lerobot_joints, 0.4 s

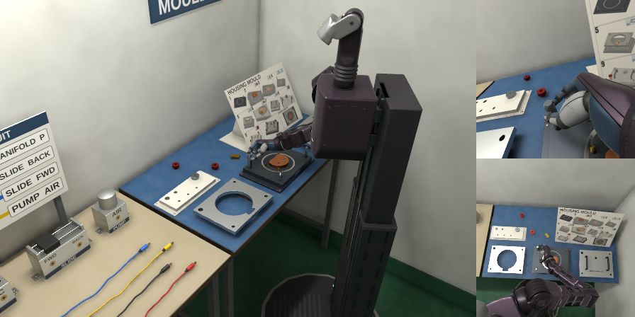R joints -44 42 -2 123 -40 -27 146, 334 -265 83, 65 51 -57, 63 -78 2, 6, tips 13 26 104, 13 52 106, 6 38 53, -9 36 47, -18 35 43. Torso joints 772. Base. Camera 238 1174 1070, 8 -82 -57, -100 -10 0
{"j1.pos": -44.3, "j2.pos": 42.3, "j3.pos": -2.4, "j4.pos": 122.9, "j5.pos": -39.5, "j6.pos": -27.1, "j7.pos": 145.6, "grip.pos": 8, "thumb_x.pos": 13.2, "thumb_y.pos": 26.3, "thumb_z.pos": 104.5, "index_x.pos": 12.8, "index_y.pos": 52.1, "index_z.pos": 105.6, "middle_x.pos": 5.8, "middle_y.pos": 37.7, "middle_z.pos": 52.6, "ring_x.pos": -8.9, "ring_y.pos": 35.7, "ring_z.pos": 46.9, "little_x.pos": -18.3, "little_y.pos": 34.9, "little_z.pos": 42.7, "t1.pos": 772.2, "forward.pos": 0.0, "left.pos": 0.0, "turn_left.pos": 0.0}

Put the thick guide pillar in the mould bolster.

{"j1.pos": -43.6, "j2.pos": 40.7, "j3.pos": -2.6, "j4.pos": 121.1, "j5.pos": -40.7, "j6.pos": -25.5, "j7.pos": 145.6, "grip.pos": 0, "thumb_x.pos": 13.8, "thumb_y.pos": 34.2, "thumb_z.pos": 102.2, "index_x.pos": 13.8, "index_y.pos": 43.4, "index_z.pos": 103.1, "middle_x.pos": 5.8, "middle_y.pos": 37.8, "middle_z.pos": 52.6, "ring_x.pos": -9.0, "ring_y.pos": 35.9, "ring_z.pos": 46.6, "little_x.pos": -17.9, "little_y.pos": 34.9, "little_z.pos": 42.8, "t1.pos": 772.2, "forward.pos": 0.1, "left.pos": -0.1, "turn_left.pos": 0.0}
